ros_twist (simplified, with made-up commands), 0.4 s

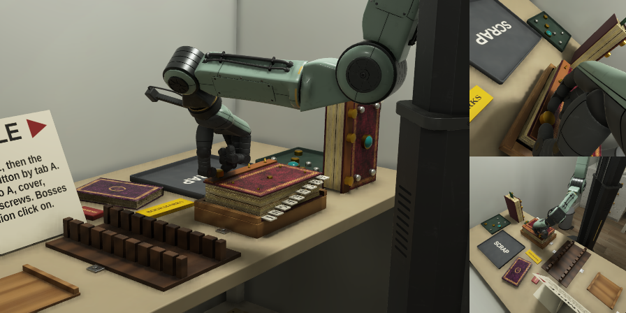R 431 289 90, -1 0 -100, 66 -75 -1, 11, tips 22 35 128, 24 78 130, 8 52 88, -13 49 78. Base. Camera -1068 545 535, 95 -18 -26, -18 -98 1

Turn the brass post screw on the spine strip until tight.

twist: {linear: {x: 0.006, y: -0.001, z: 0.001}, angular: {x: 0.00, y: 0.00, z: 1.45}}
gripper: {position: 0.011}
thumb: {thumb_x: 0.000, thumb_y: 0.000, thumb_z: 0.000}
index: {index_x: 0.000, index_y: 0.000, index_z: 0.000}
middle: {middle_x: 0.000, middle_y: 0.000, middle_z: 0.000}
ring: {ring_x: 0.000, ring_y: 0.000, ring_z: 0.000}
cmd_vel: {linear: {x: 0.000, y: 0.000}, angular: {z: 0.000}}
